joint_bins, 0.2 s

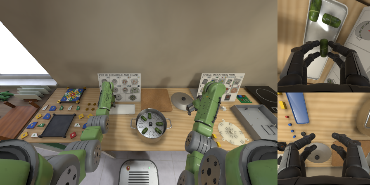R joints 30 -13 80 45 121 146 1, 455 -412 202, 0 0 -100, 0 100 0, 43, tips 18 -30 146, 18 30 146, -18 30 146, -18 -30 146. L joints 5 26 23 44 139 114 -26, 608 257 62, -1 7 -100, 96 29 1, 21, tips 18 19 146, 18 -18 146, -18 -18 146, -18 19 146. Torso joints 844. Base. Head 0 49. Camera 112 -1 827, 65 0 -76, 0 -100 0

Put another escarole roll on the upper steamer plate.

128 128 128 128 128 128 128 88 128 128 128 128 128 128 128 128 128 128 128 128 128 126 133 130 124 135 124 11 128 128 128 128 128 128 128 128 128 128 128 128 128 128 128 128 128 128
